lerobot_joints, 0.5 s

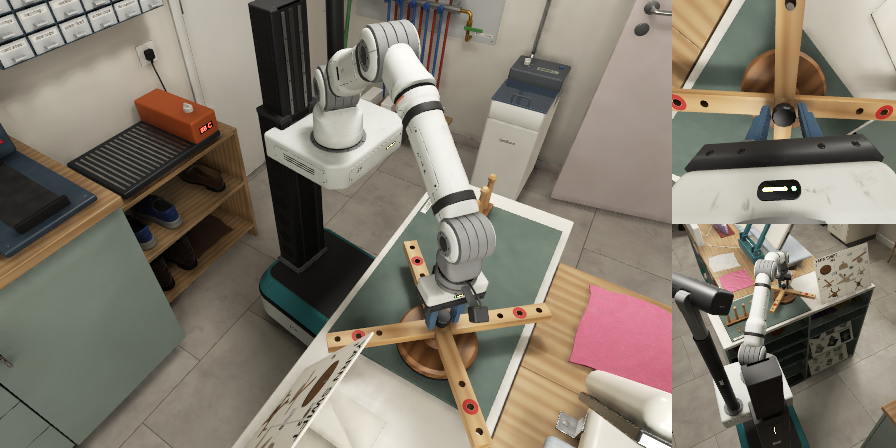R joints 32 49 70 0 61 0, 626 -358 101, -1 0 -100, -53 -85 1, 39. Torso joints 548. Base. Camera 783 -826 820, -47 52 -71, 76 65 -2
{"j1.pos": 32.2, "j2.pos": 49.4, "j3.pos": 69.6, "j4.pos": -0.4, "j5.pos": 61.2, "j6.pos": 0.3, "grip.pos": 36, "t1.pos": 548.2, "forward.pos": 0.0, "left.pos": 0.0, "turn_left.pos": 0.0}

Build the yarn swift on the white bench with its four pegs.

{"j1.pos": 32.1, "j2.pos": 49.4, "j3.pos": 69.6, "j4.pos": -0.4, "j5.pos": 61.3, "j6.pos": -63.3, "grip.pos": 36, "t1.pos": 548.2, "forward.pos": 0.0, "left.pos": 0.0, "turn_left.pos": 0.0}
